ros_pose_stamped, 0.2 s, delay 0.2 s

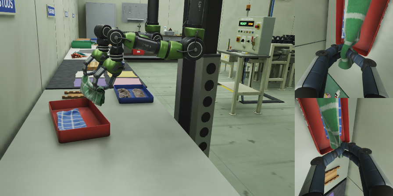R 489 -135 1042, 66 0 -75, 75 0 66, 0, tips 0 -9 143, 12 1 145, -12 2 145. L 497 125 1027, 62 0 -79, -79 0 -62, 0, tips 0 10 145, 12 -4 147, -12 -7 147. Base. Camera 778 1209 1316, -42 -86 -29, -90 43 4
right_pose: {position: {x: 0.4887, y: -0.1345, z: 1.0420}, orientation: {x: 0.663, y: 0.661, z: 0.249, w: 0.248}}
right_gripper: {position: 0.0000}
right_thumb: {thumb_x: 0.0000, thumb_y: -0.0089, thumb_z: 0.1428}
right_index: {index_x: 0.0115, index_y: 0.0010, index_z: 0.1450}
right_middle: {middle_x: -0.0115, middle_y: 0.0017, middle_z: 0.1451}
left_pose: {position: {x: 0.4973, y: 0.1254, z: 1.0267}, orientation: {x: -0.667, y: 0.670, z: -0.231, w: 0.230}}
left_gripper: {position: 0.0000}
left_thumb: {thumb_x: 0.0000, thumb_y: 0.0104, thumb_z: 0.1450}
left_index: {index_x: 0.0115, index_y: -0.0045, index_z: 0.1473}
left_middle: {middle_x: -0.0115, middle_y: -0.0067, middle_z: 0.1475}
base: {forward: 0.0000, left: 0.0000, turn_left: 0.000}

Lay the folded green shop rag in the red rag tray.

right_pose: {position: {x: 0.4888, y: -0.1343, z: 1.0101}, orientation: {x: 0.663, y: 0.661, z: 0.249, w: 0.248}}
right_thumb: {thumb_x: 0.0000, thumb_y: 0.0085, thumb_z: 0.1337}
right_index: {index_x: 0.0115, index_y: -0.0127, index_z: 0.1377}
right_middle: {middle_x: -0.0115, middle_y: -0.0124, middle_z: 0.1375}
left_pose: {position: {x: 0.4974, y: 0.1255, z: 0.9945}, orientation: {x: -0.667, y: 0.670, z: -0.231, w: 0.230}}
left_thumb: {thumb_x: 0.0000, thumb_y: -0.0115, thumb_z: 0.1342}
left_index: {index_x: 0.0115, index_y: 0.0147, index_z: 0.1371}
left_middle: {middle_x: -0.0115, middle_y: 0.0119, middle_z: 0.1381}
